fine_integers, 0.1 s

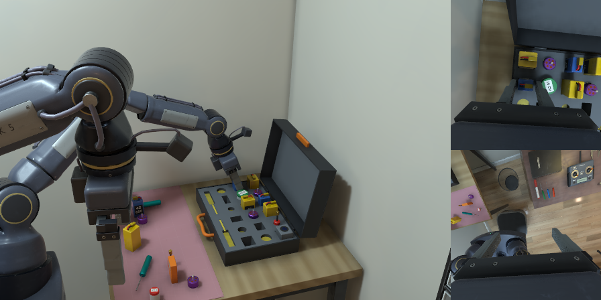R 366 -253 1255, 0 0 -100, 0 -100 0, 110. L 630 492 868, 33 6 -94, 18 -98 0, 41. Base. Camera 444 -771 1669, 10 87 -47, 99 -12 0
36607,-25304,125507,-31412,-2,26,11000,63035,49196,86818,-30579,-2710,-5275,4114,0,0,0

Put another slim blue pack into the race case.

36609,-25293,125515,-31406,-1,10,11000,62780,49216,87508,-30557,-2843,-5261,4114,0,1,0
